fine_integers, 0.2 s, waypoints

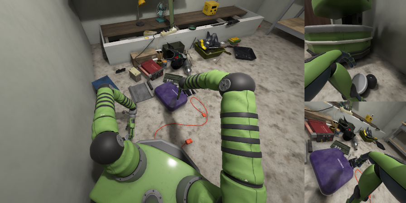R 717 79 348, 0 0 -100, 100 0 0, 118, tips 15 -28 141, 23 110 144, 6 110 144. L 276 394 75, -58 14 -80, 58 76 -29, 104, tips 15 19 143, 23 -100 143, 6 -101 144. Camera 38 32 1129, 52 24 -82, 42 -91 0
71734,7908,34751,-22202,-22222,37,11810,1507,-2774,14082,2316,11015,14384,617,11042,14376,27638,39392,7455,-9083,-23386,1162,10385,1506,1859,14319,2290,-9990,14350,589,-10060,14375

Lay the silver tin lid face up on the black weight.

71748,7954,34761,-22204,-22222,16,11810,1507,-2774,14083,2316,11015,14384,617,11042,14376,27864,39561,6941,-6399,-24315,646,10454,1515,1921,14305,2287,-10012,14348,585,-10082,14376
